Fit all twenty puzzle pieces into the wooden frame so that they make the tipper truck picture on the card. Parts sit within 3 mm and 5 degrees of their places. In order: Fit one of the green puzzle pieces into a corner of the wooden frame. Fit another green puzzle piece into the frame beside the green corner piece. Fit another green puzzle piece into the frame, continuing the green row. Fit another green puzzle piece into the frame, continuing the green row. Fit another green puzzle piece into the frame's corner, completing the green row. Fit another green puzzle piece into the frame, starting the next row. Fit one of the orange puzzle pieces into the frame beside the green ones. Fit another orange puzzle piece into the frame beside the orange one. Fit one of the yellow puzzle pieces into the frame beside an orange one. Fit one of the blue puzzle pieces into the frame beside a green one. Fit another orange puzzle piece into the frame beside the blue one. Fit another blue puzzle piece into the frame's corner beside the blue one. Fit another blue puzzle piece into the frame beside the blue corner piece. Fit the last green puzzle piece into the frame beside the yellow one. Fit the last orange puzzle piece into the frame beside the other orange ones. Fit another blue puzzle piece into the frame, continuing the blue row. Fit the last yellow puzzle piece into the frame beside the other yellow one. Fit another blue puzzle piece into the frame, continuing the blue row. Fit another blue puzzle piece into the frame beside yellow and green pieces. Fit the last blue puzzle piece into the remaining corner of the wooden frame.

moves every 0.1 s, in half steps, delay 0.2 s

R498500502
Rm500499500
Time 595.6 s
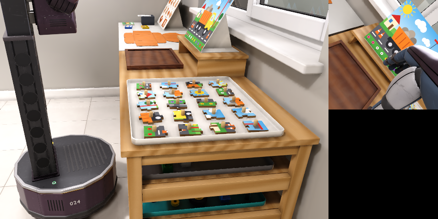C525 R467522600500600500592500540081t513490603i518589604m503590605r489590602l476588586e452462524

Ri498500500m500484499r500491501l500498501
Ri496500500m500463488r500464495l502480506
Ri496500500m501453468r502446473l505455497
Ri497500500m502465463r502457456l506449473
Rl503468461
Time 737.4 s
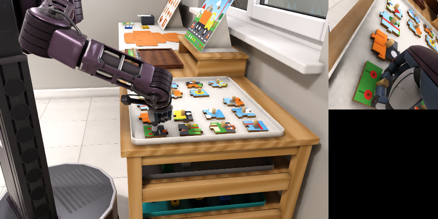C525 R497602425500600500506500600002t515527590i515548592m506536556r492533550l482533545e439529400

R501446522r500501499l500501499
R499442544
R499454574
R500472600
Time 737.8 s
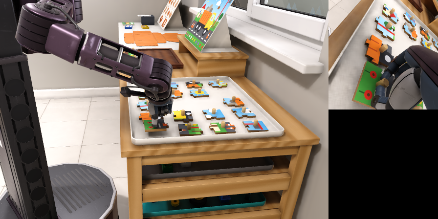C525 R497595426500600499507501600003t515527590i515548592m506537554r492534549l482534545e438526399

R499488616
R497496618
R495500616
R495500618
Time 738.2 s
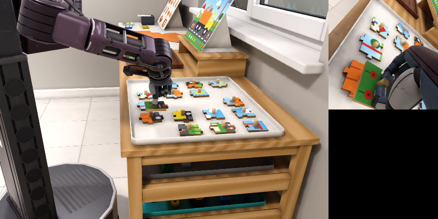C525 R497589444500600499506501600003t515527590i515548592m506537554r492535549l482535544e440522400

R493500618
R491500618
R489500620
R489500618
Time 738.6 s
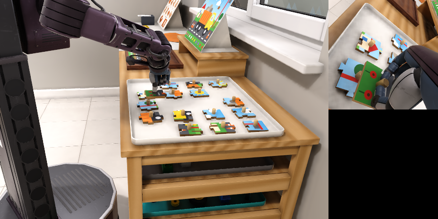C525 R496589467500600499506501600003t515527590i515548592m506537554r492535549l482535544e452519403

R487500617502500500500
R485500617
R481500617
R481498615
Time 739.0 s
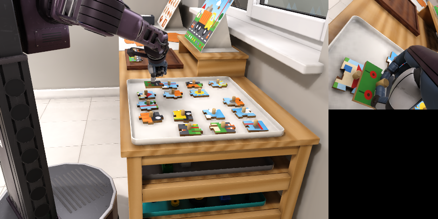C525 R493589490500600499506501600003t515527590i515548592m506537554r492535549l482535544e469521411

R479498613
R477500615
R477500615e570526603
R475500615e561526612
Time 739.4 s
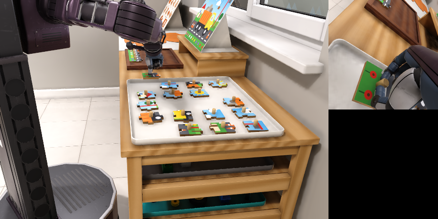C525 R490589513499600499506501600003t515527590i515548592m506537554r492535549l482535544e486528426

R475498611e549524611
R471500610e539526615
R469498612e529524620
R467500612e521518618
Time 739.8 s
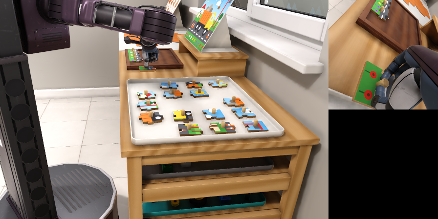C525 R485589536499600499506501600003t515527590i515548592m506537554r492535549l482535544e499534449

R465500612
R465500610502500498500
R465500604
R468502598
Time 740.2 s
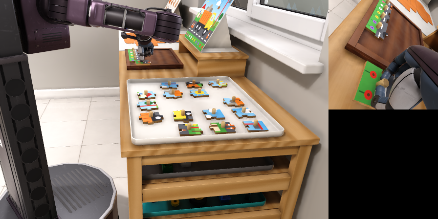C525 R479589559499600499506501600003t515527590i515548592m506537554r492535549l482535544e503538474

R471506584
R476514567
R483522541
R491526519
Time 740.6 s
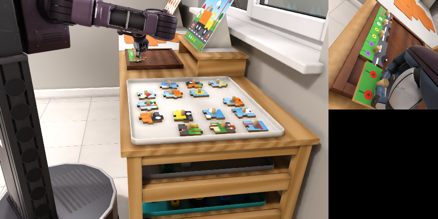C525 R472590579500600500506500600003t515527590i515548592m506537554r492535549l482535544e500541495

R496518506
R498506502
hold
hold
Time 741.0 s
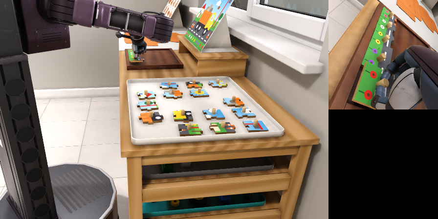C525 R470594584500600500506500600003t515527590i515548592m506537554r492535549l482535544e498544500

hold
hold
R496498498
hold
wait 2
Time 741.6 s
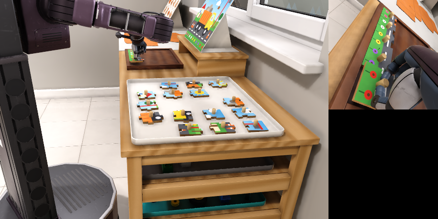C525 R470594584500600500506500600003t515527590i515548592m506537554r492535549l482535544e498544500

R498504500502498500500
R498506500504498500500
R498508500
R498510500
R498512500
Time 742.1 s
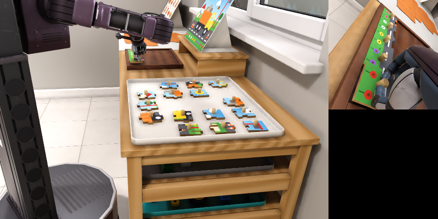C525 R470595584500600502505498600003t515527590i515548592m506537554r492535549l482535544e498545500

R498510500
R498506500
hold
hold
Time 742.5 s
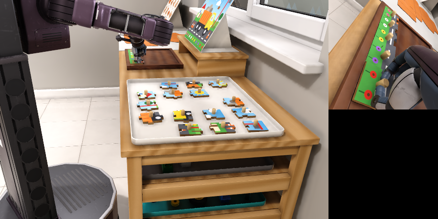C525 R470597584500600502505498600003t515527590i515548592m506537554r492535549l482535544e498546499

hold
R496502502
R496506502t500503499
Rt500501500i500499500
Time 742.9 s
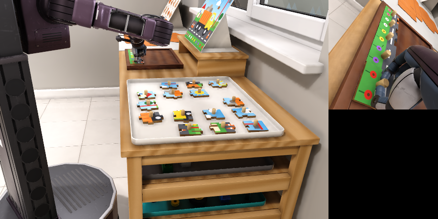C525 R470598584500600502505498600003t515527590i515548592m506537554r492535549l482535544e498546499

R498502500500502498500t500499500i500501500
Rt500497500i500503500
R498500500500500500500t500495500i499505500
Rt500493500i499509499m500499504r500499502l500499502
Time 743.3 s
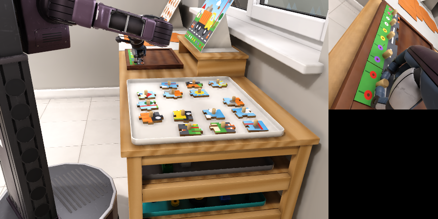C525 R470599584500600502506498600004t515526591i515549592m506537554r492535549l482535544e497547500

Rt499497500i499506500m500499506r500498503l500498503
Rm500499506r500499505
Rt500501500m499500504l501499503
Rt500501500r500501503
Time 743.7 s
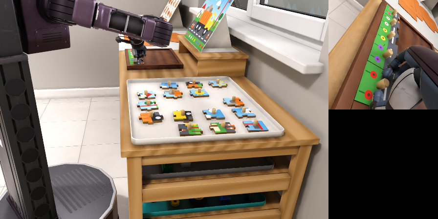C525 R470599584500600502506498600013t514521591i514557592m506536559r492533551l482533546e497547499

R498496502m500500502r500500502e502490502
R498480502l500500501
R500462496500502500500l500500501
R510452473500510500500l500500501
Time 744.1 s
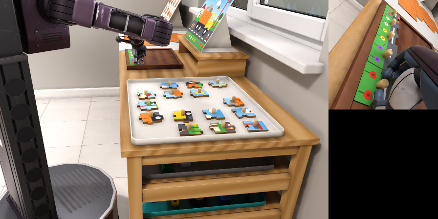C525 R470598584500600502506498600012t514522591i514557592m505536562r492534555l483532549e497547500

R523454445500522500500
R539468418498532500500
R546484403498538500500
R551494395498542500500e512492401
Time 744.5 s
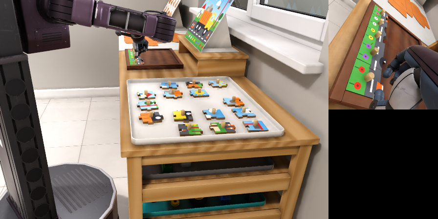C525 R473590577500600502516498599012t514522591i514557592m505536562r492533555l482532550e500542495

R551498393500542500500e507488396
R551500393498542500500
R551502391498542500500
R551500393498542500500
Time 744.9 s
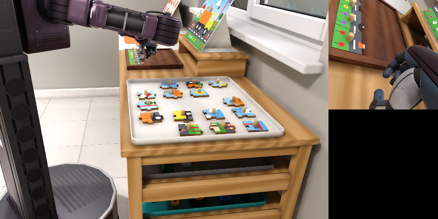C525 R484588556500600502543498590012t514522591i514557592m506536562r492533555l482532550e503540475

R551500393498542500500
R551500393498542500500
R551500395498542500500
R551500393498542500500
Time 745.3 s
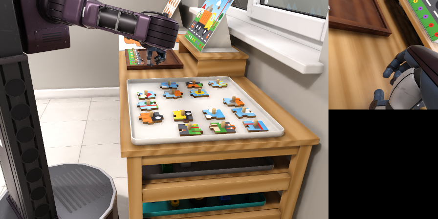C525 R494588534501600502567498574012t514522591i514557592m506536562r492533555l482532550e500538454

R551498393498542500500
R551500395498542500500
R553498393498542498500
R553500395500542500500
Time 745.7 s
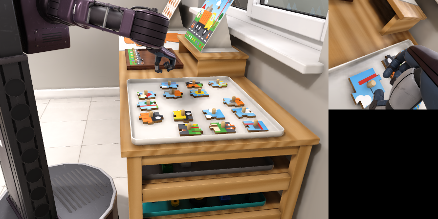C525 R505588513501600501586499551012t514522591i514557592m506536562r492533555l482532550e492533435

R551498395500542500500
R551498393498542500500
R553498393498542500500
R553500395498542500500e460482465
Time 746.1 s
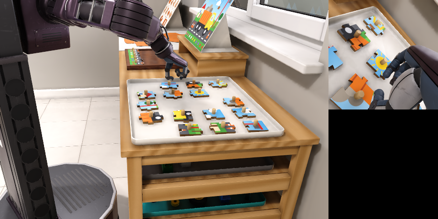C525 R516588491501600501597499524012t514522591i514557592m506536562r492533555l482532550e483525422

R553500393500544500500
R553498395500542500500
R551498395498542500500
R551498395498542500500
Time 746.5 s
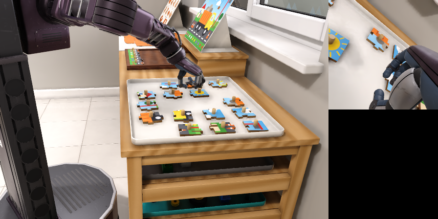C525 R527588469501600501600499494012t514522591i514557592m506536562r492533555l482532550e474521414

R551500397500542498500
R550502399500540498500
R546506407498536500500
R539514422498532500500
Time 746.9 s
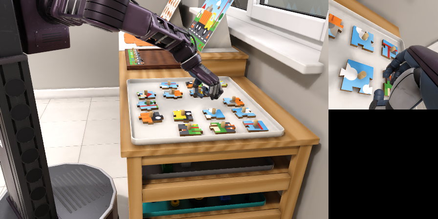C525 R538588448501600501594500465012t514522591i514557592m506536562r492533555l482532550e470518412

R532522438498526500500
R521526459498516500500
R511526477498510500500
R504516492
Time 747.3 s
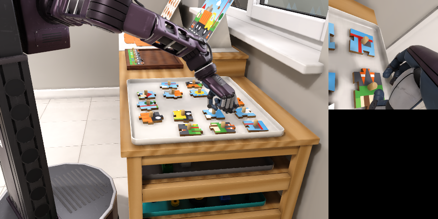C525 R545592432500600500585500447012t514522591i514557592m506536562r492533555l482532550e471519413

hold
R498500502
hold
hold
